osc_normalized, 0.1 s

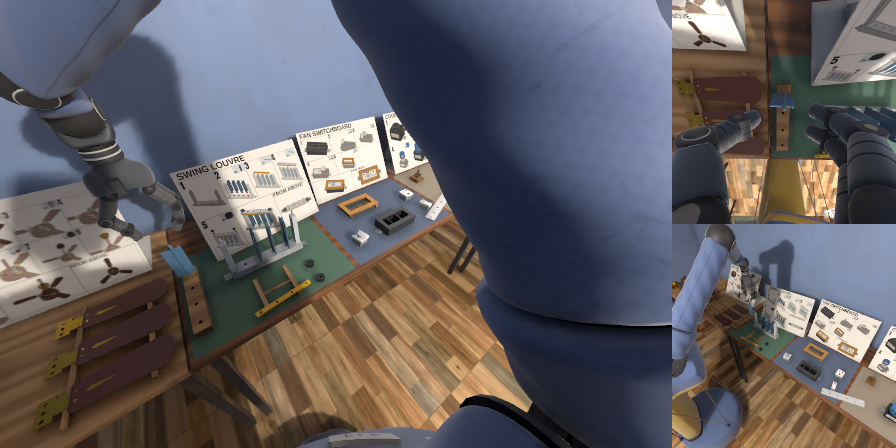R 644 325 214, -1 -1 -100, 33 -94 1, 61, tips 0 -43 176, 15 41 178, -15 41 178. Base. Camera 137 -19 589, 73 -17 -66, -23 -97 0

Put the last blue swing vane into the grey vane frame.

[0.000, 0.015, -0.059, 0.000, 0.002, 0.107, 0.19, 0.000, 0.000, 0.000, 0.000, 0.000, 0.000, 0.000, 0.000, 0.000, 0.000, 0.000, 0.000]
